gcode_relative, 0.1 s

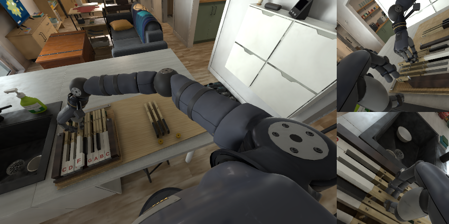R 580 139 1005, 1 3 -100, 18 98 4, 7, tips 14 36 124, 23 58 125, 6 57 125, -10 43 55, -22 42 50. L 520 381 1132, 16 -41 -90, -32 84 -44, 27, tips 15 -26 124, 24 -68 125, 6 -68 125, -10 -40 66, -21 -39 60. Base. Camera 113 -41 1496, 51 -34 -79, -55 -83 0

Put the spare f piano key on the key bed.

T1 G91 G1 X1.0 Y-0.2 Z-1.6 A-0.7 B-0.1 C0.0 S0.0
T1 M100 (thumb) -1.8 -0.3 0.0
T1 M100 (middle) -0.1 -1.3 -0.1
